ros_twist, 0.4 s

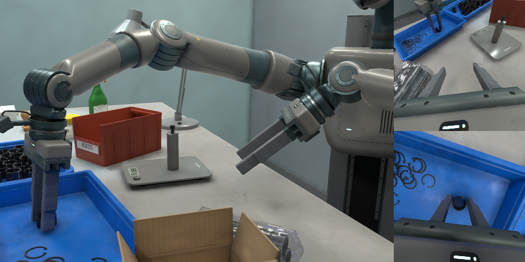R 737 -615 17, 12 -7 -99, -50 -86 0, 48. L 517 -270 114, 20 -74 -65, -97 -25 0, 80. Camera 1288 -74 379, -90 -35 -25, -36 93 0

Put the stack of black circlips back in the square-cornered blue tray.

right_twist: {linear: {x: -0.004, y: 0.002, z: 0.017}, angular: {x: 0.00, y: 0.00, z: 0.00}}
right_gripper: {position: 0.070}
left_twist: {linear: {x: 0.000, y: 0.000, z: 0.000}, angular: {x: 0.00, y: 0.00, z: 0.00}}
left_gripper: {position: 0.080}
